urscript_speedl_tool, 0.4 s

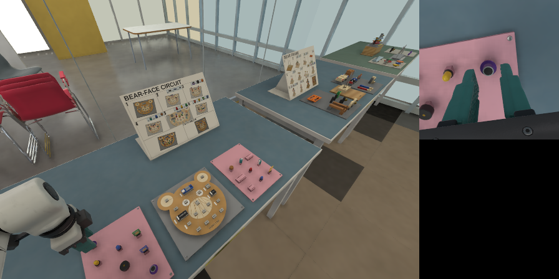R -347 529 154, 0 100 0, -63 0 78, 29. Base. Camera 584, 0 67 74, 100 0 0

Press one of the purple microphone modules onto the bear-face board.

speedl(in_tool([0.000, 0.000, 0.040, 0.00, 0.00, 0.00]), a=5)
rq_move(177)
set_base([0.000, 0.000, 0.000])
